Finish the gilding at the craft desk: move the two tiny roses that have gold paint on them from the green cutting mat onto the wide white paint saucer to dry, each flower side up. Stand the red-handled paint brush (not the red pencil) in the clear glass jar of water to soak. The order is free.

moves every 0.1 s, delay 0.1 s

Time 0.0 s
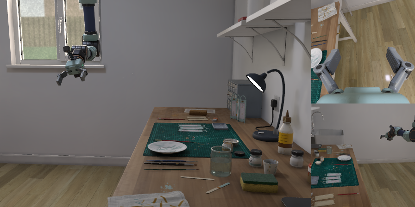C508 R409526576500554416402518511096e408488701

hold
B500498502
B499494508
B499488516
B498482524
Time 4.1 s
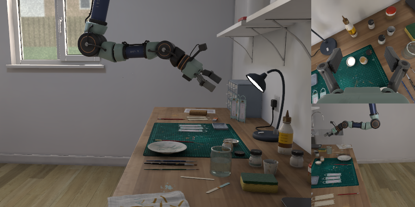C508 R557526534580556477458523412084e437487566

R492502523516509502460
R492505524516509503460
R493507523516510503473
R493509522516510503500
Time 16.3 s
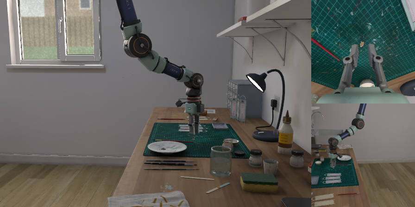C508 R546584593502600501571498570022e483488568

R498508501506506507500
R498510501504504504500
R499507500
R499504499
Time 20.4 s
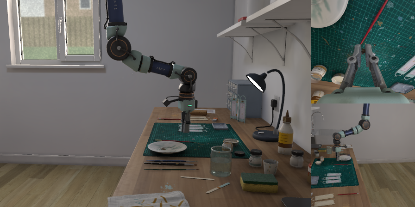C508 R533577572498600503464497593008e463491560

R494499489498481498500
R494499489498481499500
R495499490498481499500
R494500489499481499500
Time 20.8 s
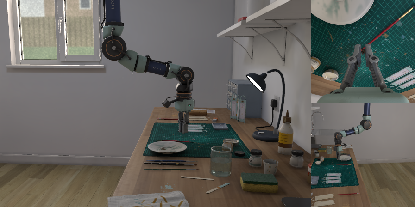C508 R531576567500600501439499579008e459491559

R494500489499480499500
R495500489498480499500
R494500489498481499500
R495499489498481499500
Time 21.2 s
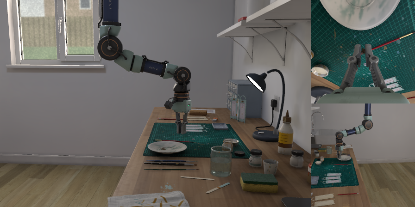C508 R528576563502600499418502558008e456491559

R494500489498481499500
R494500489498481499500
R494501489498481499500
R495501489498481500500
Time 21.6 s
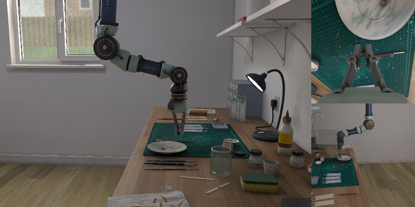C508 R525576558503600498405504532008e452491560

R494501489497480500500
R494500489497480500500
R494501489497481500500
R495501489497481499500
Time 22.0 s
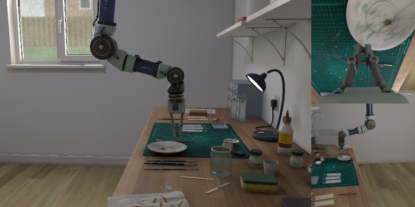C508 R523576553505600495400505503008e449490560

R494502489497481500500
R494502489498481500500
R495502489498481500500
R494503490497481500500
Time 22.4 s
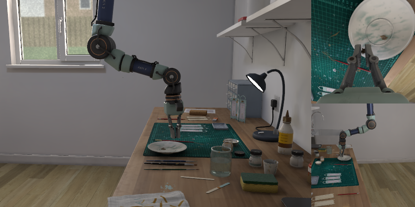C508 R521577548507600494403505475008e447490562

R495503490497481500500
R495504490497480500500
R495505489496481501500
R494506490497482501500
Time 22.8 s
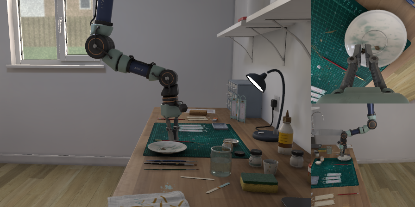C508 R518579544509599492415503448008e445489563

R494508490497483501500
R495514491498489500500
R497517493
R498513496
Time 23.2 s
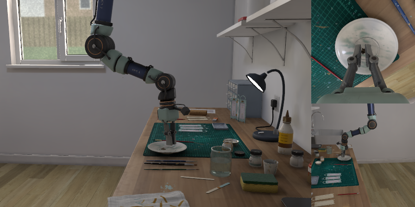C508 R516583540510599490429500430008e445489564

R499507499
hold
R500501500500500500508
hold
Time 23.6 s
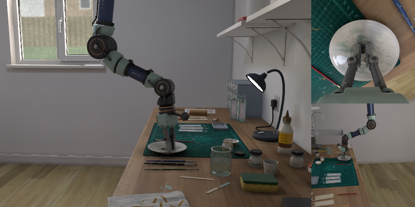C508 R515587539510599490429500430008e447490564

hold
hold
hold
hold
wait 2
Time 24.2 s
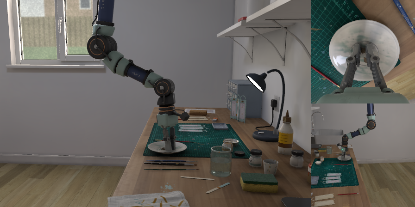C508 R515587539510599490429500430016e447490564

hold
hold
R500493500500499501504
R500486502500497501500
R502479509501493503500
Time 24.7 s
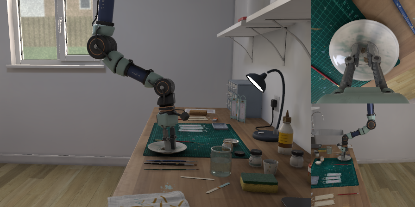C508 R515586539509599490429500429017e447490564

R505476518502488505500
R510480529502485505500
R510491536502484505500
R511499540503484506500
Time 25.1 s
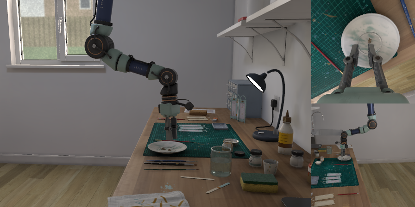C508 R517577546505600493441497419020e445489563

R512504540504484506500
R512508540504484505500
R510511539504484505500
R508512533504487504500
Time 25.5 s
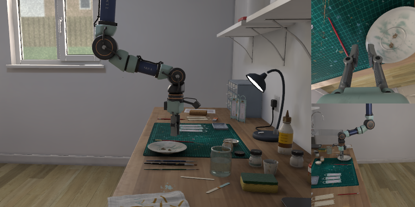C508 R522578562499600497462497408020e452491559

R507511525504490503500
R505510517503493502500
R504507510502495501500
R501503504
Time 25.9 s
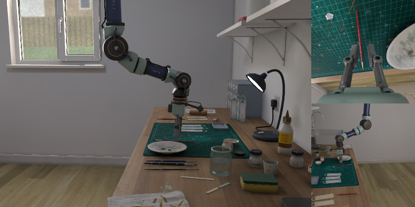C508 R525583574494600501477499403020e461491559

hold
hold
hold
R500505501
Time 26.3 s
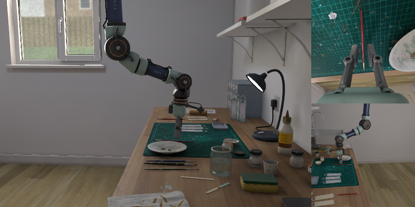C508 R525583575493600501479500402020e462491560

R500510501
R500511501
R500510500
R500507500
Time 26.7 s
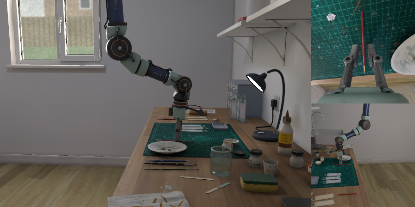C508 R525587575493600501479500402020e464491560

R501504500
hold
R500501500
R500501500500500500490
R500501500500500500490
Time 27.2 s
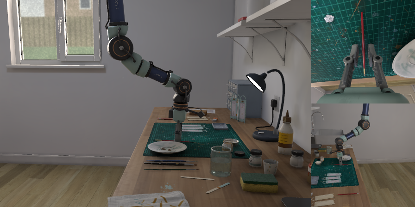C508 R525589575494600501479500402020e465491560

R500501500500500500490
R500501500500500500485
hold
hold
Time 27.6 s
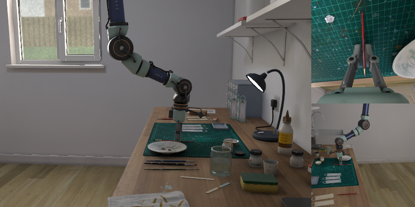C508 R526589575494600501479500402005e465491560

R500500500
R500496500
R500491499
R500484496
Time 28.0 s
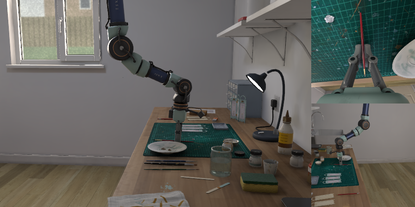C508 R526588575494600501479500402005e465491560

R502480493
R502486495
hold
hold
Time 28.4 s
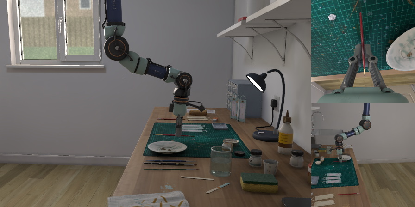C508 R526581573494600502479500402005e461491559

hold
R502494494499501500500
R506488486497503499500
R511480474495504498500
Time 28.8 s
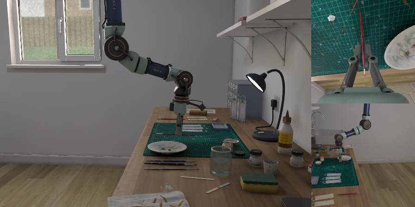C508 R527580571494600501478499402005e461491559

R516475465493506497500
R518474458491507496500
R520476455490507496500
R520477454491506496500
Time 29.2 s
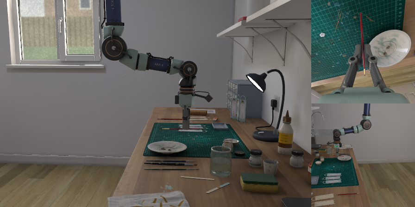C508 R533569556499600491469491405005e460491559

R521478455491506495500
R521479454491507495500
R522480453491507495500
R523481452491507495500
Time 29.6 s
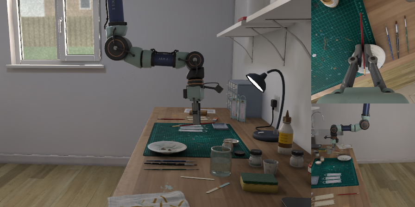C508 R542560536504598480459483410005e464491559

R522482451491507494500
R522482451491507494500
R522483452491506494500
R523484452491506494500
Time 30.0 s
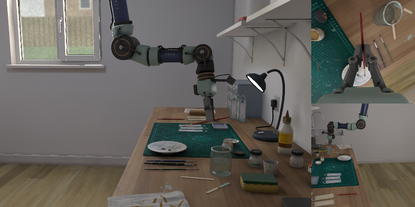C508 R551553516509594467449476417005e472491557

R522486453492506493500
R523488452492506493500
R523490451492506493500
R523493451492506492500
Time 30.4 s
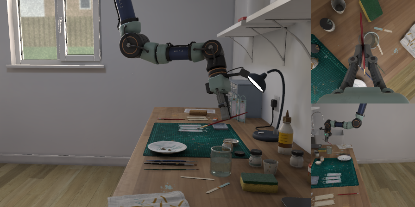C508 R560547495514589456439472425005e481489552

R522498453493506492500
R518507461494505494500
R514515469494503495500
R506518485494501493500
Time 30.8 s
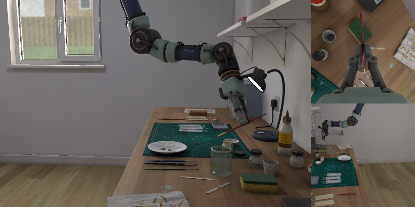C508 R568548476517583447431472433005e491485544

R498516497494500491500
R490514506492500489500
R487510509490500486500
R485510511490500485500
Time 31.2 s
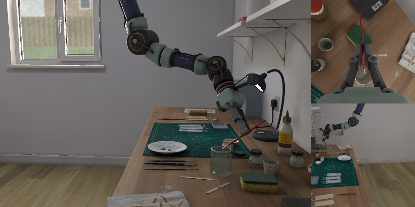C508 R567554475528573438427474437005e489486545

R484513511490500485500
R486516511491500488500
R488518510494499491500
R491517508497499494500
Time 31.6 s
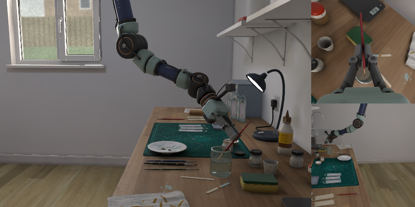C508 R560560480540558429422481440005e478489551

R493515505498500497500
R496510503
R499505501
R499503500
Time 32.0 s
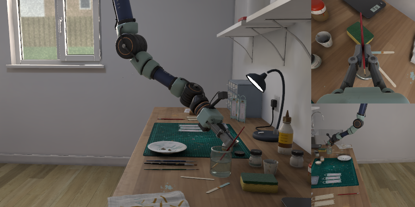C508 R558565482543554428422482440005e477489552

hold
hold
hold
R500500500500500499529
hold
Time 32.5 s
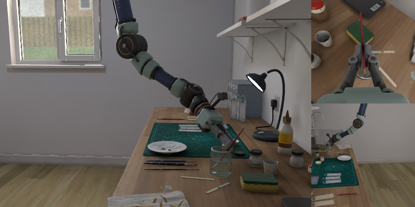C508 R558566482543554428422482440005e478489552

R500500500500500500500
hold
hold
hold
